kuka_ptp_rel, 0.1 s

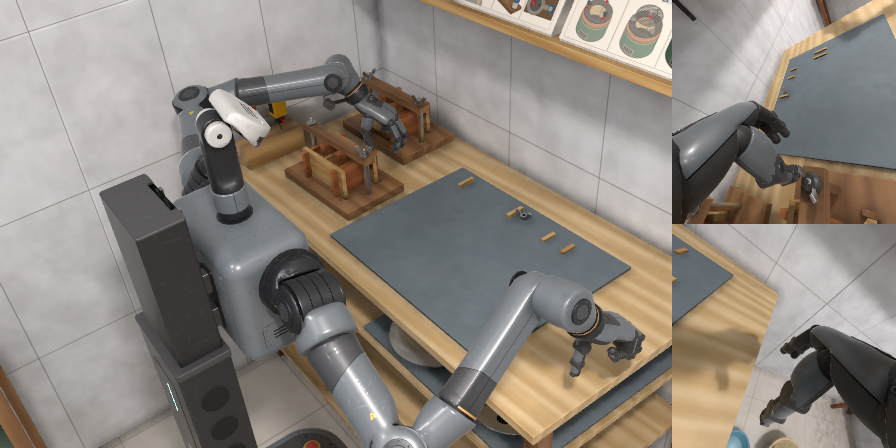R joints -9 57 30 119 55 -85 18, 465 -521 120, 0 0 -100, 98 -20 0, 90, tips 16 -8 123, 28 97 126, 6 101 125, -13 41 67. L joints 59 90 -47 111 111 -59 -18, 567 263 170, 1 1 -100, -60 80 0, 46, tips 17 -16 123, 26 -79 125, 6 -79 125, -13 -40 67. Torso joints 542. Base. Camera -337 -1099 1163, 38 70 -60, 83 -55 -12

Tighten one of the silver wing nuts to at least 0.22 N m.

R: PTP_REL {A1 -0.03, A2 -0.02, A3 0.05, A4 0.04, A5 0.01, A6 -0.01, A7 -0.01}
R: GRIP(90.7)
L: PTP_REL {A1 0.15, A2 0.04, A3 0.15, A4 -0.04, A5 0.13, A6 -0.24, A7 0.06}
L: GRIP(43.6)
